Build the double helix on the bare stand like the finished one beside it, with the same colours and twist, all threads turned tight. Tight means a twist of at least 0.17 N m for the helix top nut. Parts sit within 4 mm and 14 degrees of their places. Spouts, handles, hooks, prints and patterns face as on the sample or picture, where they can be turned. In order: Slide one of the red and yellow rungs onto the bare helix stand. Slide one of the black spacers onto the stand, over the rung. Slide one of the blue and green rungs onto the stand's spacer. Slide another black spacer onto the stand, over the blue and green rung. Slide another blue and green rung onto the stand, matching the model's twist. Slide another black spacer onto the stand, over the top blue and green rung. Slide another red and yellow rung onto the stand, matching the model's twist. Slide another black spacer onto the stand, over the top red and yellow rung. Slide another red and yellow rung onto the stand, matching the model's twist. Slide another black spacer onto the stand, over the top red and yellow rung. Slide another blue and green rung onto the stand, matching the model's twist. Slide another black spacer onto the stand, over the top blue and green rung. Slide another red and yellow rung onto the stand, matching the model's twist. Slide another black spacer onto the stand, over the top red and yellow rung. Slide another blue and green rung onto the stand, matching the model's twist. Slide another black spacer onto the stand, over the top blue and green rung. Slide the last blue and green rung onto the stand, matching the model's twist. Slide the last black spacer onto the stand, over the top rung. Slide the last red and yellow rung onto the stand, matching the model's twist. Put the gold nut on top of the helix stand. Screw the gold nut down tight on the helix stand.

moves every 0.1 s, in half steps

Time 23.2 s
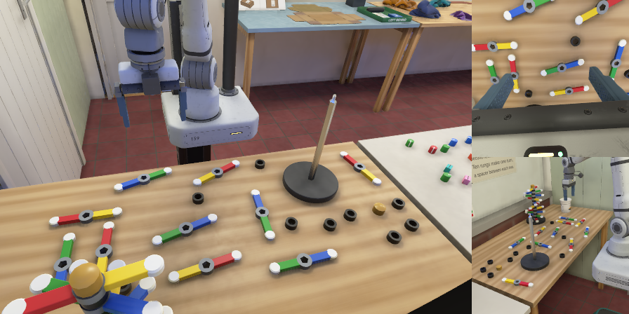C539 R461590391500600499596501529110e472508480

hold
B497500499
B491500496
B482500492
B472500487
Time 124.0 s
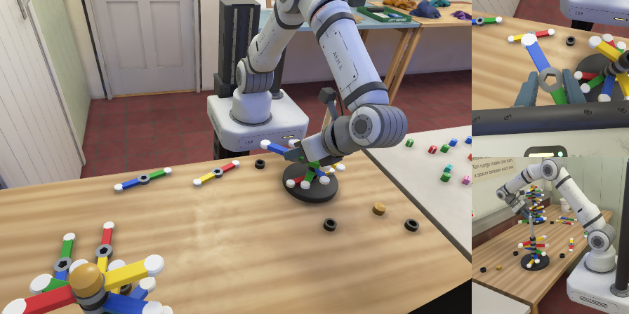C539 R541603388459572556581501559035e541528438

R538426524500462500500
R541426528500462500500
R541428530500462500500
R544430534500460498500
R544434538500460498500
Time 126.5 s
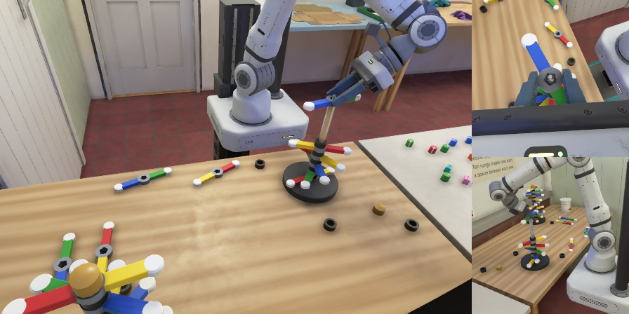C539 R565586416430571498497501600035e544511477

R502572500
R502578500
R500580500
R500578500
R500566500
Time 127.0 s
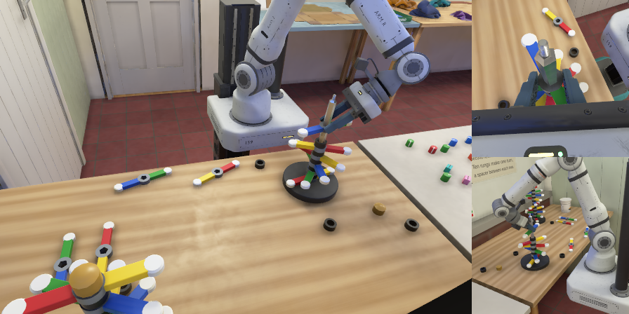C539 R565606416430571498497501600035e551514471

R500550500
R500530500
R500516500500500500510
R500504500500500500508
hold
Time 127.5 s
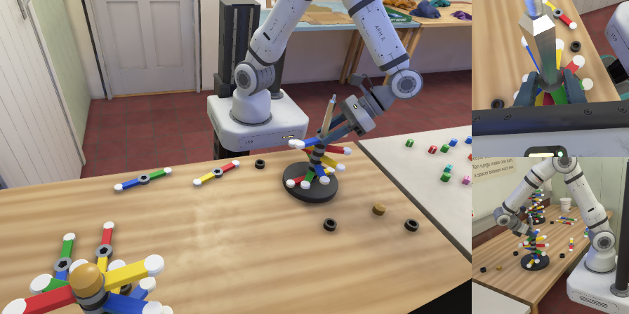C539 R565614416430571498497501600036e554516468

hold
R500500500
hold
hold
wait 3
R518480499500500500504
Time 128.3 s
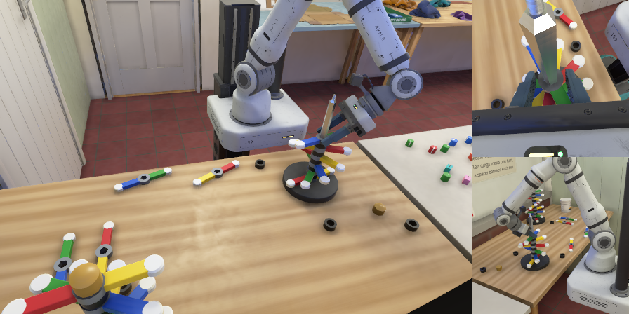C539 R565614416430571498497501600043e554516468

R540462498500500498500
R567456488501500494500
R585462475501500492500
R595476459500502490500
R596494453500504488500
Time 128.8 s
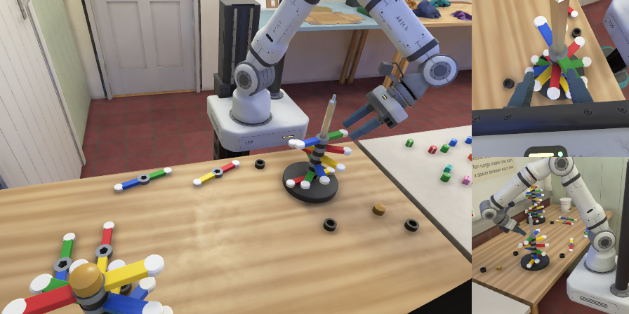C539 R583605411434575498498501600047e560519466

R591518449500504486500
R587538446500504488500
R581554445500504490500
R573564446499504492500
R567572449499504492500
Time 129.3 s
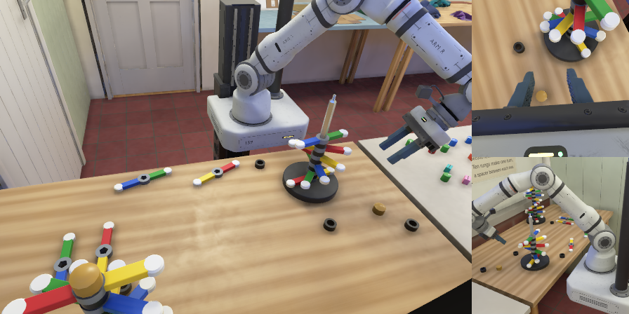C539 R605614397441581501502500600047e575533453

R563576450499502492500
R561578448
R558578446499500496500
R556580447499500496500
R553578449499498496500
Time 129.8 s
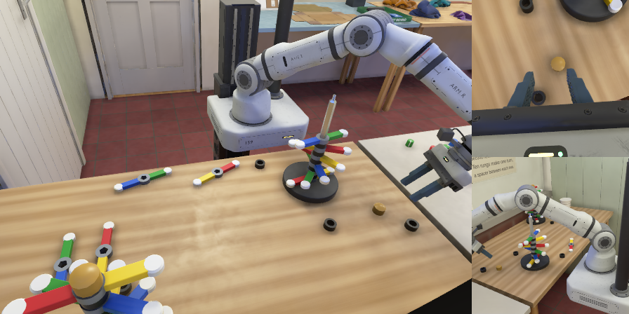C539 R621633384445583502503500600047e588554441

R546568456
R535552466
R519530481498500498500
hold
R500500498
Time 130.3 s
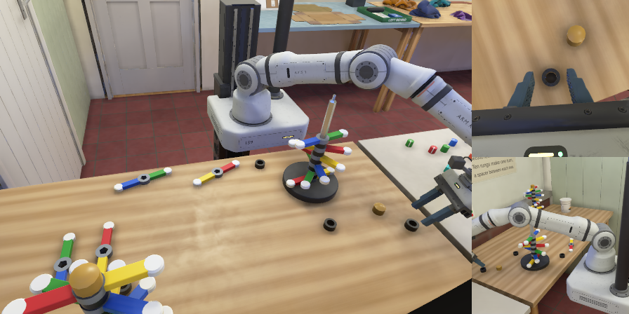C539 R629644377446584501503501600047e594570435

hold
hold
R496524501
R492546499
R492552499
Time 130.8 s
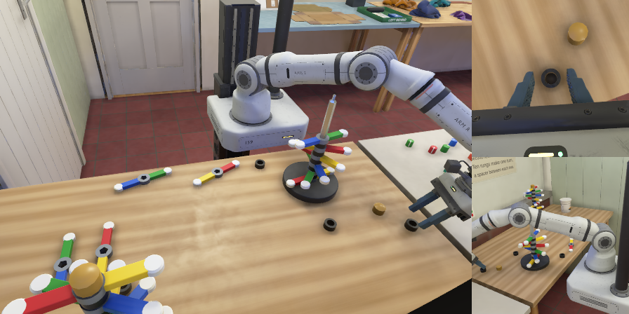C539 R628649376446584500502501600047e594572435

R494540499500500500482
R494522501
R496510501
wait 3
R500500500500500500497
hold
hold
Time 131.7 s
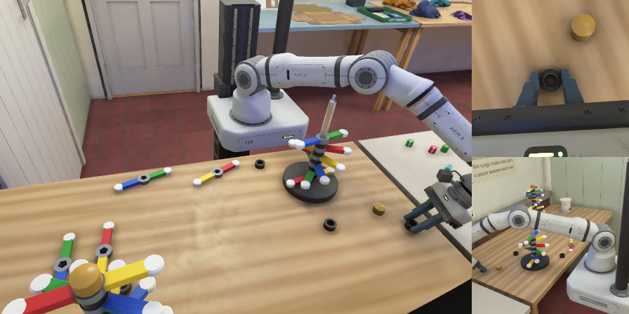C539 R627655376446584501502501600031e594574434

R496474503500500500495
R489444508500502498500
R474414518500506498500
R460402528502508498500
R451398534502510500500
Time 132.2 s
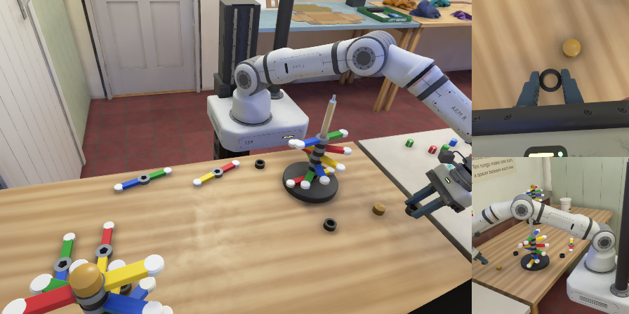C539 R622640380447585502506501600030e589560437

R447400537500512500500
R443402539500514500500
R442402541500512500500
R442404541500512500500
R442406541502512500500
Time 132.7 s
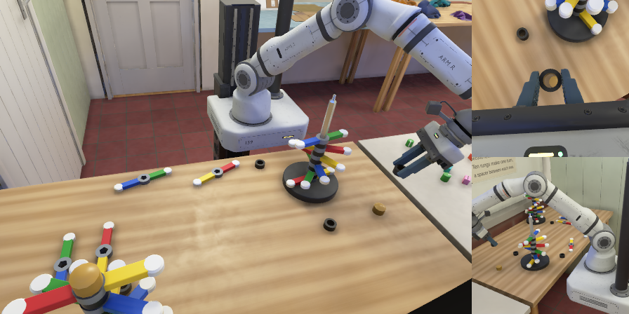C539 R607615390448585507516501599030e575537447

R440408542502514502500
R436408544500514502500
R434412547500512502500
R432414547501512504500
R429418550503512504500
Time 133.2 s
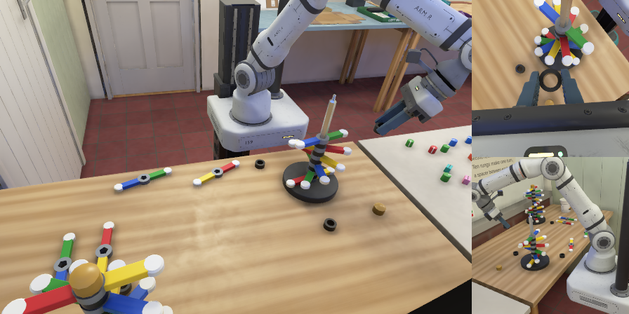C539 R591592401449585514527501596030e559521459

R425424550503512504500
R417434553503512504500
R415446554501512504500
R422470545500510500500
R436490532500506498500
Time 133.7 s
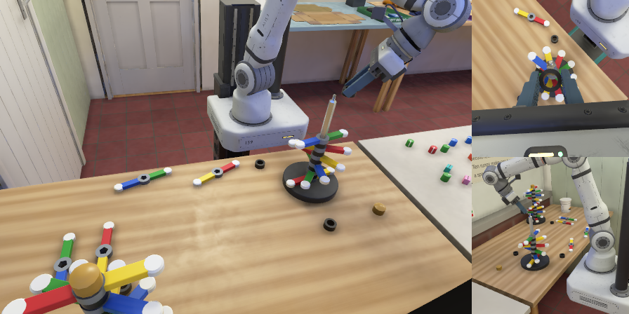C539 R570577415449584519537501593030e543511474

R462502516
R486502504500500500500
hold
hold
R500504500
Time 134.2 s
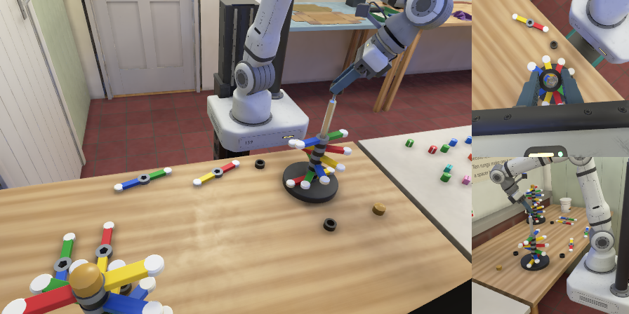C539 R565577417450584520538500593030e539510477

R500512498
R500520498
R500526500
R500528502
R500532500
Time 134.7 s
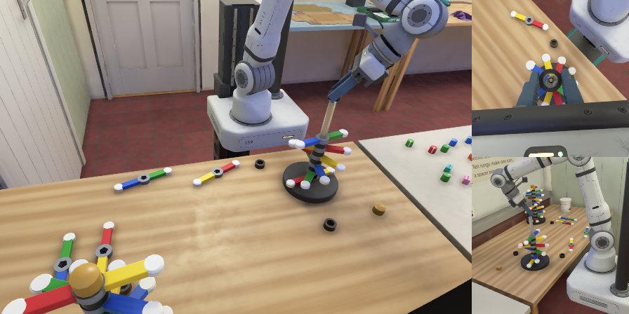C539 R565582417450584520538501593030e540510476

R500546500
R500560500
R500564500
R500564500
R500564500
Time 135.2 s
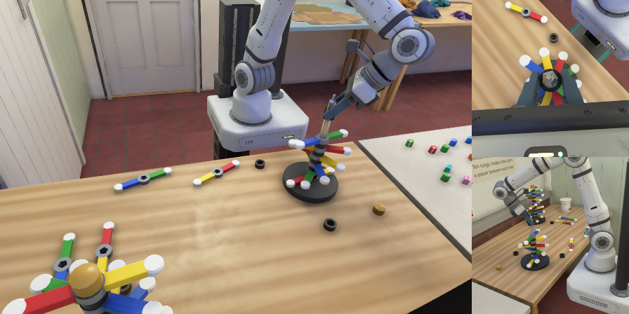C539 R565597416450584520538500593030e543512472

R500562500
R500558500
R500548500
R500532500
R500514500500500500510
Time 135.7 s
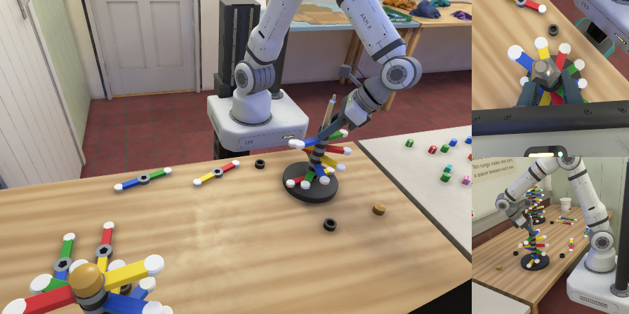C539 R565610416450584520538500593030e546514467

R500504500500500500509
hold
hold
hold
hold
R519480493500502500508
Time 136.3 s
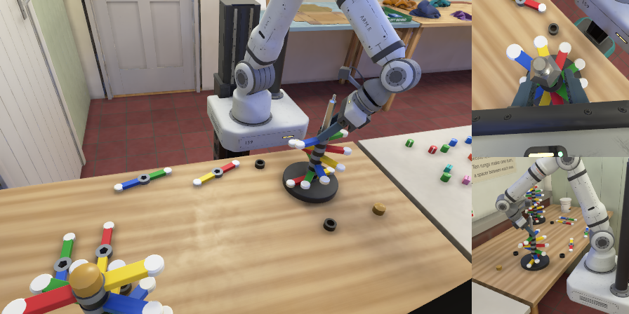C539 R565611416450584520538500593039e547514467

R536462482500504500500
R540456473500516498500
R533464467500530498500
R517474465500540500500
R503482465500540500500
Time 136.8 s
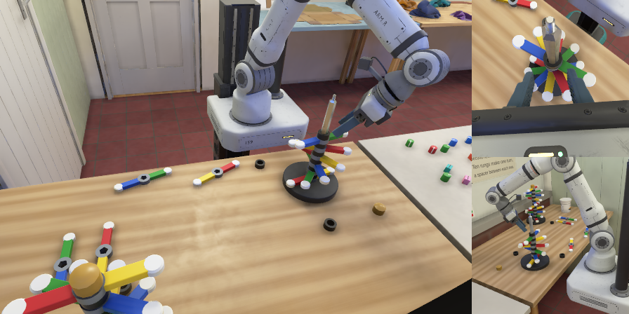C539 R573602409455585529555500584047e549517461

R487486466500540500500
R470490462498540500500
R445494458498540500500
R425498457500538500500
R405504464500536498500
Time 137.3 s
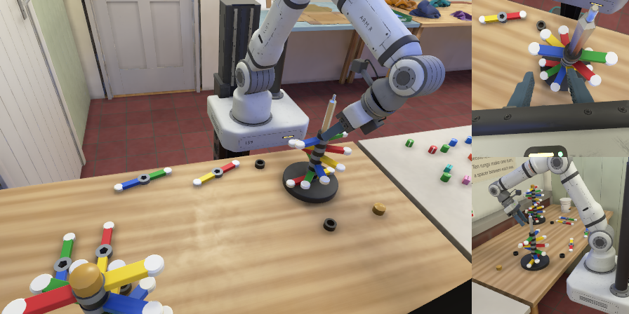C539 R565600400467585541579501562047e544519453

R397516474500536500500
R395528490500536500500
R397536502500536500500
R403546515500536502500
R409552526500538502500
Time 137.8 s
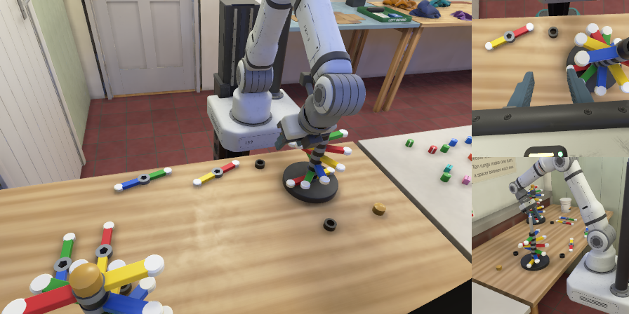C539 R536607397485585551596500530047e531519450

R414558536500538500500
R417562541500538500500
R422566545500538502500
R426568546500540502500
R428568548500540500500
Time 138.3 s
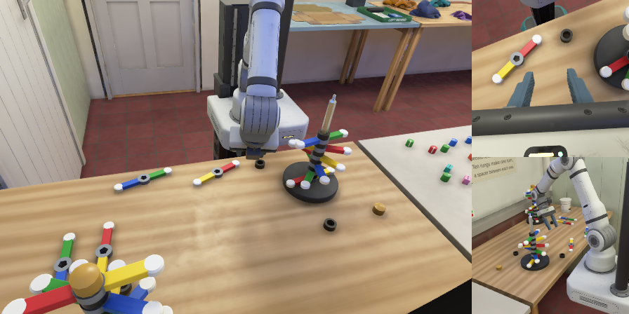C539 R515624407503584554600500494047e519519449

R429568550500538500500
R431568551500538500500
R435568549500538502500
R444558543500532502500
R457546533500526500500
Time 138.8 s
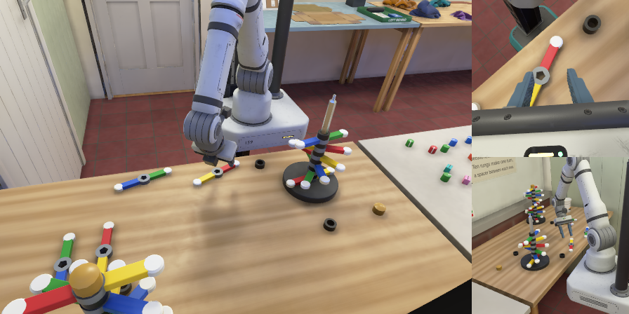C539 R498642420521584550592500461047e505522447

R476526518500514500500
hold
R500500500
hold
R500502500
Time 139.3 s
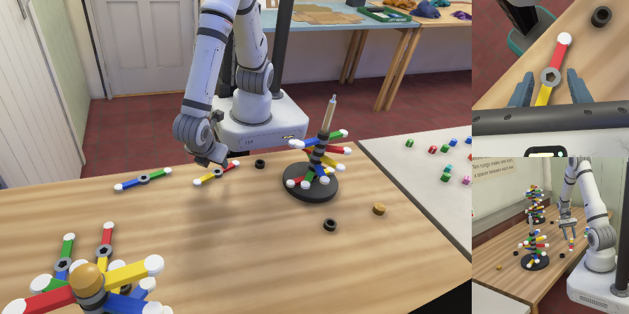C539 R495645422524584548590500456047e502523446

R503524504
R503544508
R504548510
R503538508498500500485
R503524504
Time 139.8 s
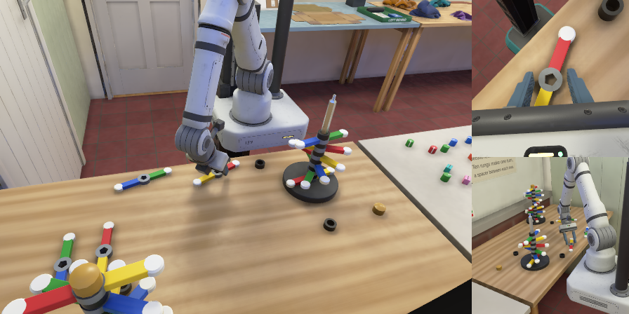C539 R495654424524584548590500456044e500527441

R500512502
hold
hold
R500504500500500500496
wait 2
R504478499500500500505
R510450498500498500500
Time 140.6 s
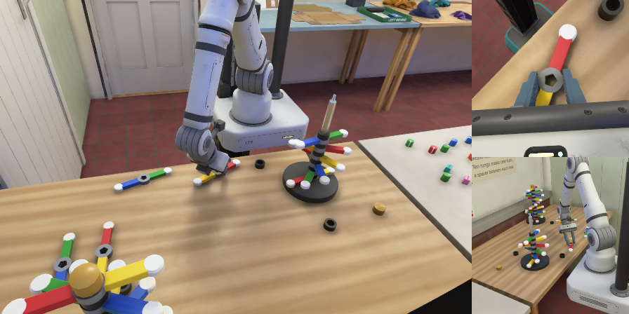C539 R496652423524584548590500456035e500526441

R524420498500494502500
R538406496500490500500
R548402495500488500500
R552404494500486500500
R556406493500486500500
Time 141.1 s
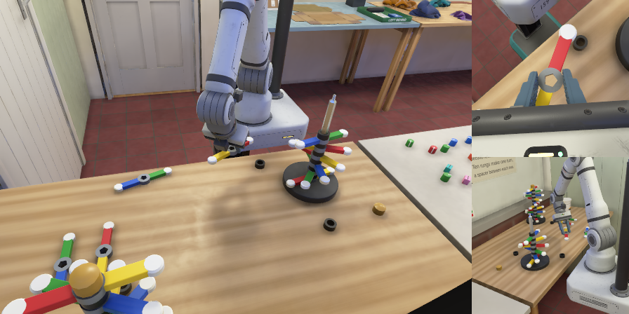C539 R507628422518585549594500465035e512516456

R558408493500486498500
R560408493500488498500
R560410495502488500500
R562412494502488500500
R564414492502488498500
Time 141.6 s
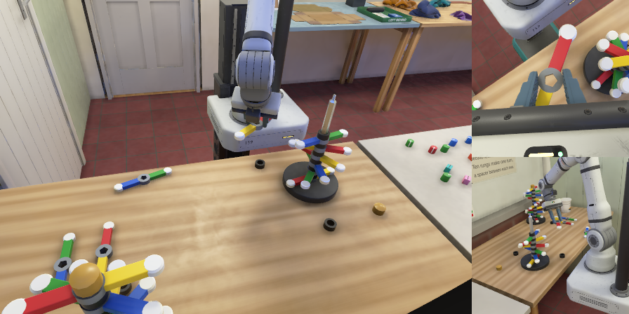C539 R523605421512585551597500476035e521510470

R566414494502488498500
R568416494504490499500
R572418495504490499500
R574420495504490497500
R578424494502490498500
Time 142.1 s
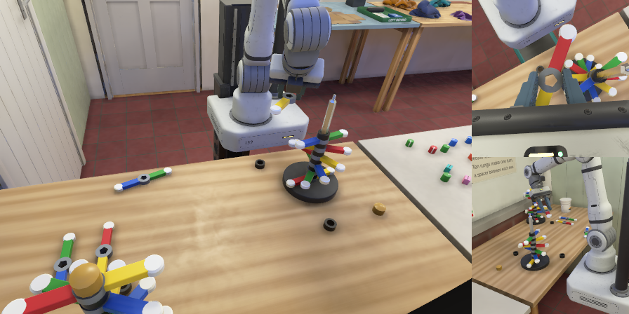C539 R541583420508584554599500486035e526509476

R584432493502492500500
R592450492502492500500
R596470491502492498500
R584498491500494498500
R566516492498498498500
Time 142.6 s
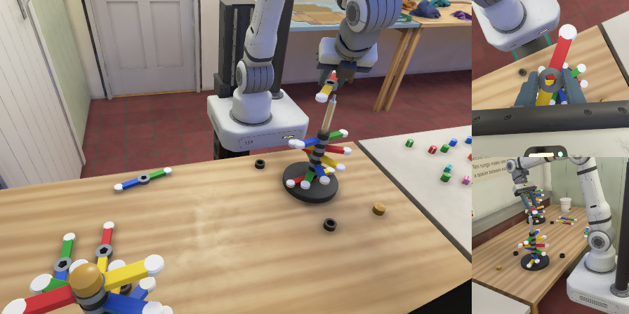C539 R564575418504584555600500493035e531510472

R536516494
R512508498498500500500
hold
hold
R498504502
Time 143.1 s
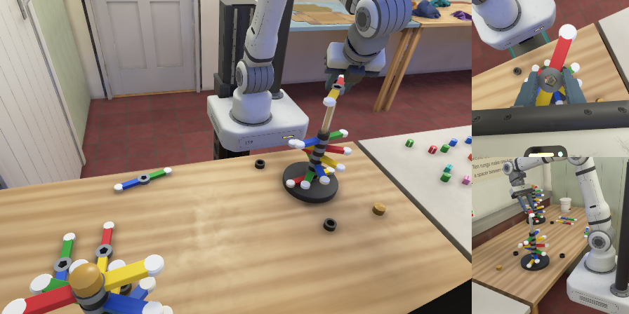C539 R567577417504584554600500493035e533510471

R496512503
R498520502
R500526500
R500528500
R500532500
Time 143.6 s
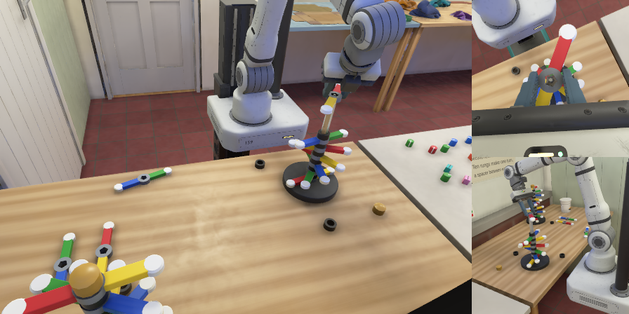C539 R566583418504584554600500493035e533511470

R500544500
R500562500
R500576500
R500584500
R500574500
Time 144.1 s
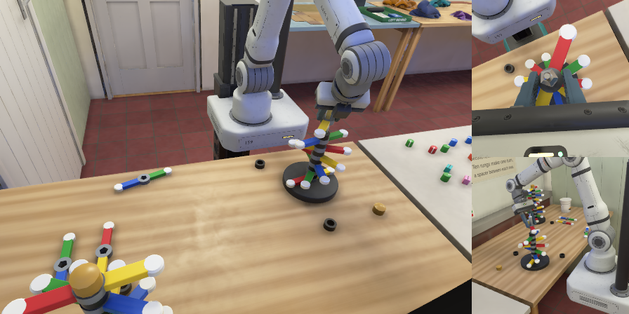C539 R566601418504584554600500493035e535512465

R500554500
R500530500
R500514500498500500510
R500504500500500500508
hold
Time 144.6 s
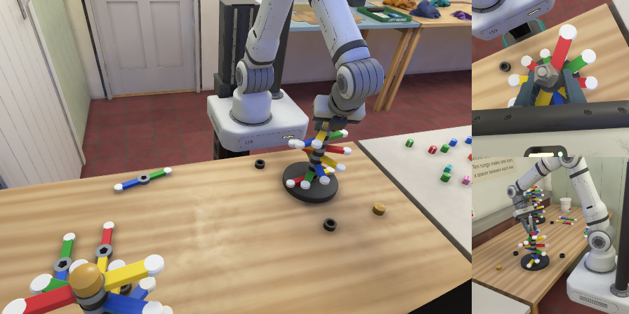C539 R566607417504584554600500493040e536513462

hold
hold
hold
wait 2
R497482482500500500504
R494464460500502500500
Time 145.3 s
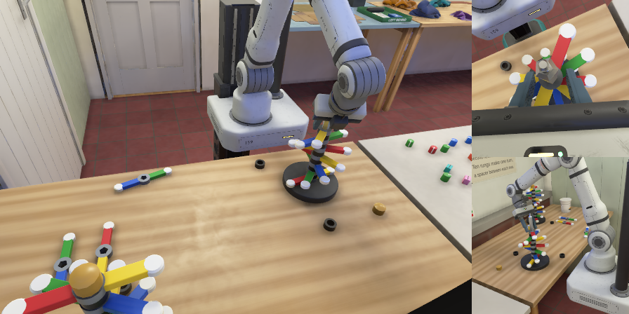C539 R566604415504584554600500493047e536514462

R478456439502508500500
R459458431504516499500
R434470439506522499500
R417484458506524499500
R405500486506522499500
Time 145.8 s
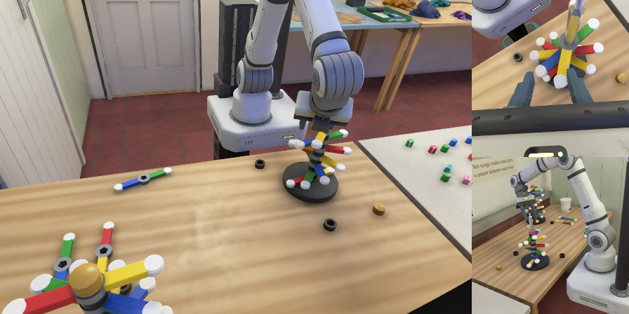C539 R551596401514582556597500477047e531516454

R402512509504518499500
R405528529504514499500
R415540540502512500500
R433556549504512499500
R450568554506512499500
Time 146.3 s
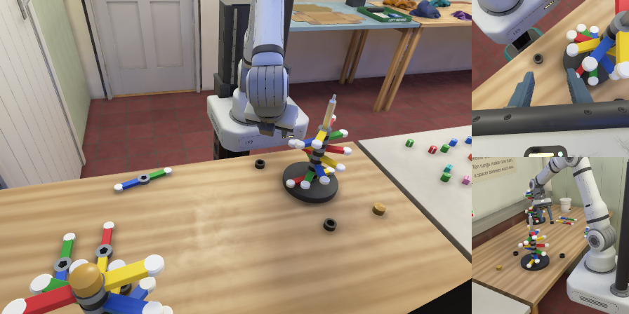C539 R530607410522579557593499464047e522515457

R468580556508512497500
R480586554508512497500
R492588554508512497500
R500588553506512499500
R504590554506512497500
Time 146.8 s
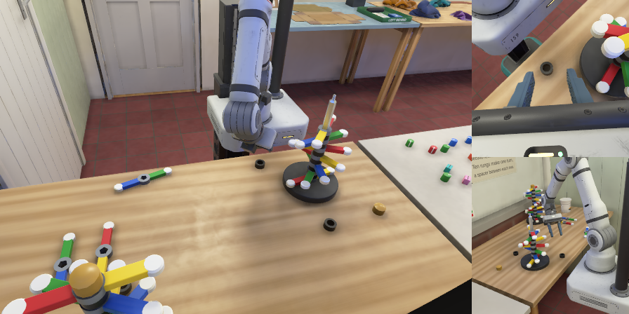C539 R526630424531575559589500454047e517517452

R506588552508512497500
R506576542508510497500
R507558531504508497500
R505532519
R501510508
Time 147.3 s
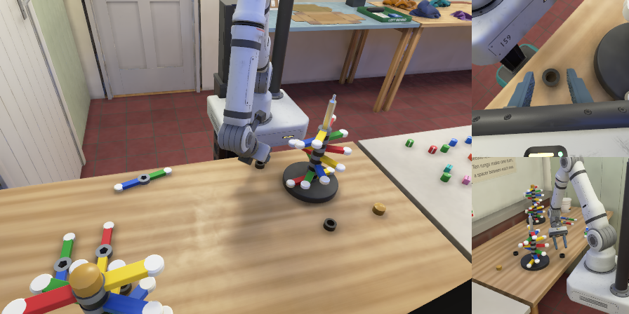C539 R528645433537572559585499448047e514523443

hold
hold
R505524507
R509548517
R511552517502500500500
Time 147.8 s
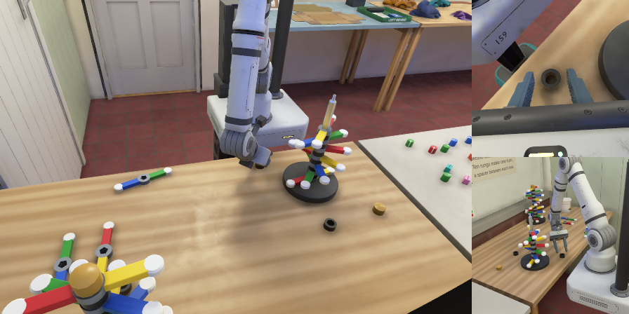C539 R529651435537572559586499448047e514525440

R508538513502500500482
R504522510500500500500
R501510504
R500504500
hold
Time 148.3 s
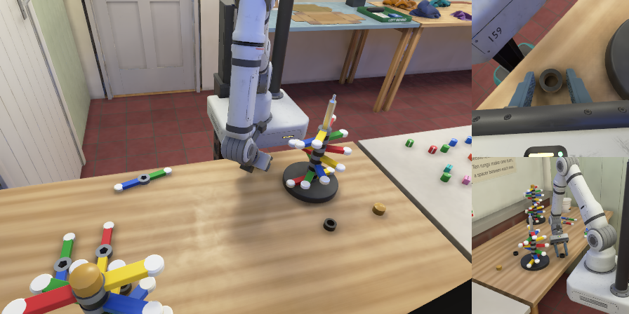C539 R530656436537571560586499448040e514528435

hold
hold
hold
hold
R498472498500502500495
R495444495502506500500
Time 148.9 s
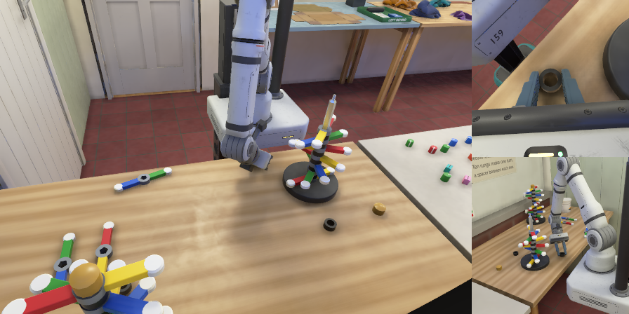C539 R530654436537571560585499448031e514527437

R486418488504514497500
R480406477507524495500
R481398469509528493500
R487394466511528492500
R499394466509526491500
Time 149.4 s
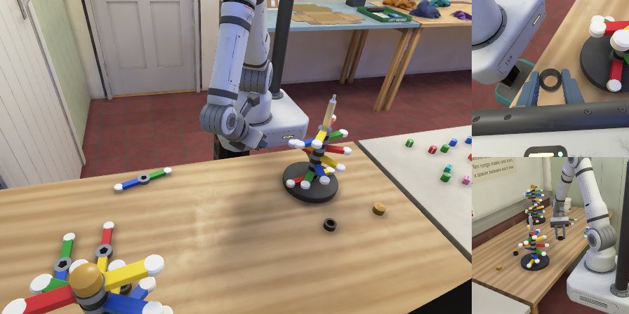C539 R526627429553566554572500430031e511518452

R511394464507524491500
R525396466507518493500
R536398468507514495500
R544402469505510495500
R550404472503508495500
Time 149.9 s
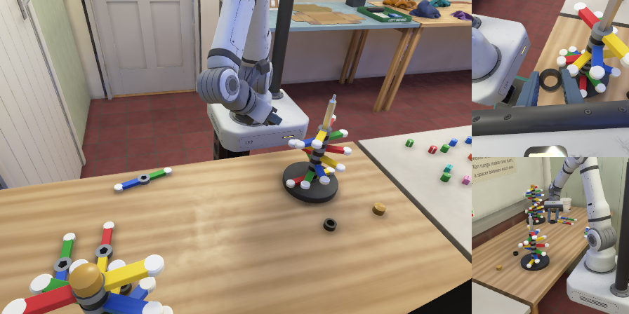C539 R532603421562561549562500422031e515512464

R557408475501506496500
R563410476501506496500
R569416477500504498500
R574424480498502502500
R583442489495498507500
